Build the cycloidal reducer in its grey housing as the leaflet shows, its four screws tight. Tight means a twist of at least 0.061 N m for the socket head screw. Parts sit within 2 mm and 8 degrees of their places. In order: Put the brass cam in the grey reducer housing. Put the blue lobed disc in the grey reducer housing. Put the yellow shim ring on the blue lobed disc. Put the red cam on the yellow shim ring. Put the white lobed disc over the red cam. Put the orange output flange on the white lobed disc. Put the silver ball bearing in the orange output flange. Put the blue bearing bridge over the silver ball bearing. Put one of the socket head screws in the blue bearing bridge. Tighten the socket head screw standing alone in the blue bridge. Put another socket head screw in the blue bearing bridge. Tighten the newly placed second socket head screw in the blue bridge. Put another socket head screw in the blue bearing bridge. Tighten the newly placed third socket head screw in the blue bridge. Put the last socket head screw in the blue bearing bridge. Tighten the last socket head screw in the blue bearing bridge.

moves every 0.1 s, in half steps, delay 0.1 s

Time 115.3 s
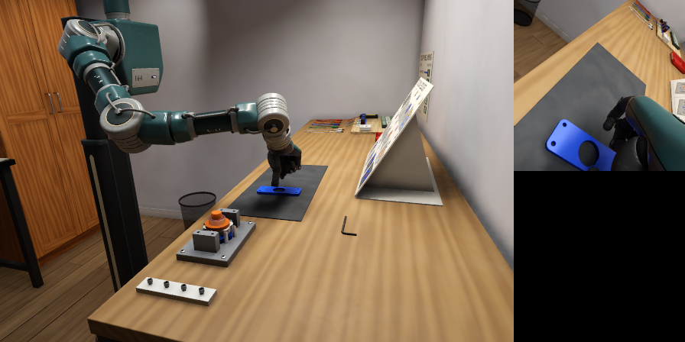C517 R510573456500600499529501596032t515515608i516579609m507543574r490540566l479539560e426526436

R497520499501500502500
R496520500
R496518502
R498516501
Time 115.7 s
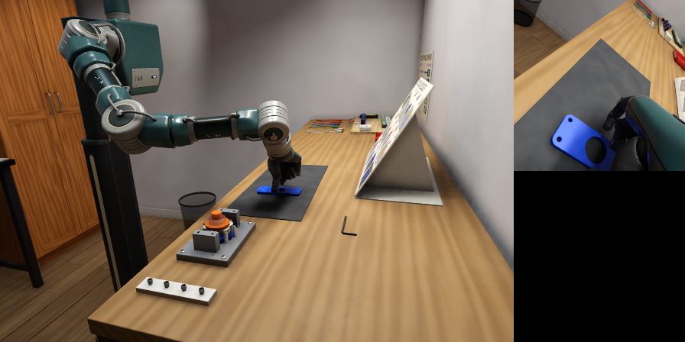C517 R510577456499600500529501596032t515515608i516579609m507543574r490540566l479539560e426527437

R499512503
R499506503
hold
R498502501
hold
